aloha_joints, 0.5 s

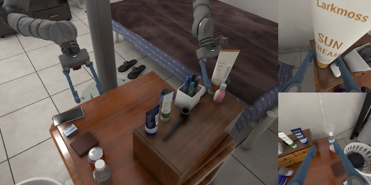R joints 26 35 -36 98 24 -59 57, 695 -252 319, 84 5 -54, 6 -100 0, 68. L joints 60 35 -86 62 39 -30 -120, 786 275 242, 76 -10 -64, -14 -99 -1, 77. Camera 1197 -306 812, -63 31 -71, 43 90 1
[1.050, 0.604, -1.497, 1.079, 0.689, -0.516, -2.087, 0.62, 0.449, 0.604, -0.631, 1.706, 0.420, -1.029, 1.001, 0.55]

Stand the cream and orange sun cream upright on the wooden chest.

[1.029, 0.679, -1.465, 1.224, 0.648, -0.594, -2.016, 0.62, 0.449, 0.604, -0.631, 1.705, 0.420, -1.028, 1.000, 0.55]
